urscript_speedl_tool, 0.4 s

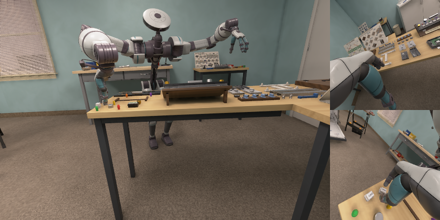R -335 171 776, -3 100 3, -52 -4 85, 14, tips 21 33 153, 23 82 154, 9 54 93. L 599 -50 1320, 0 100 0, -30 0 95, 119, tips 22 14 152, 30 -130 154, 6 -130 154. Base. Camera 969, -2 31 95, 100 5 0

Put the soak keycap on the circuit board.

speedl(in_tool([-0.001, 0.001, 0.010, 0.00, 0.00, 0.00]), a=5) # right
rq_move(227) # right
set_thumb([0.000, 0.005, 0.000]) # right
set_index([0.000, -0.002, 0.000]) # right
set_middle([0.000, 0.000, 0.000]) # right
speedl(in_tool([0.000, 0.000, 0.000, 0.00, 0.00, 0.00]), a=5) # left
rq_move(0) # left
set_thumb([0.000, 0.000, 0.000]) # left
set_index([0.000, 0.000, 0.000]) # left
set_middle([0.000, 0.000, 0.000]) # left
set_base([0.000, 0.000, 0.000])
